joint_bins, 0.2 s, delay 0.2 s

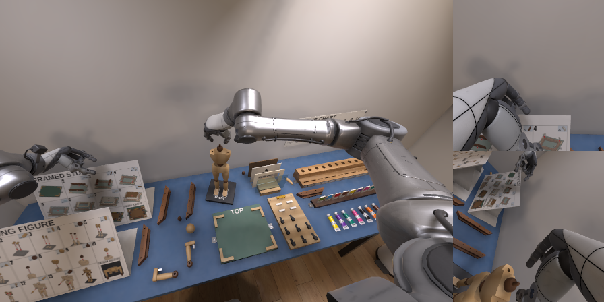R joints 63 54 -60 122 50 -64 15, 650 -104 390, 33 -17 -93, 48 88 1, 25, tips 14 22 134, 17 80 135, 7 48 74, -11 44 67. L joints 31 77 -40 110 59 -38 76, 671 377 341, 15 -56 -81, -96 -28 2, 34, tips 13 -16 134, 17 -86 136, 7 -47 80, -11 -43 71. Torso joints 859. Base. Head -13 42. Camera 137 -17 804, 72 -17 -67, -23 -97 0

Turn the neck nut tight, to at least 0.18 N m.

132 128 136 114 158 127 129 65 128 128 128 128 128 128 128 128 128 128 128 128 128 128 128 128 128 128 128 85 128 128 128 128 128 128 128 128 128 128 128 128 128 128 128 128 128 128
